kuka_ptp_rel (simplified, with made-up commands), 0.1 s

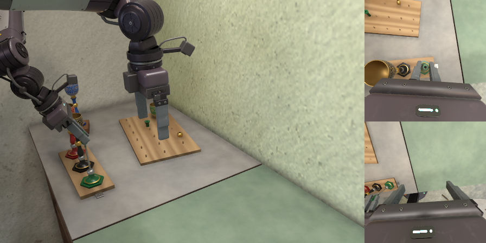R joints 147 27 -144 87 -75 49 132, 527 -264 1111, 0 0 -100, 0 -100 0, 110. L joints 127 15 -110 130 -69 -9 17, 416 20 983, 51 -5 -86, -10 -99 0, 20. Torso joints 687. Base. Camera 320 -886 1406, 37 83 -42, 90 -43 -6

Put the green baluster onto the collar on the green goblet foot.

L: PTP_REL {A1 -0.44, A2 -0.29, A3 -0.33, A4 -0.14, A5 0.14, A6 -0.57, A7 0.09}
L: GRIP(13.9)
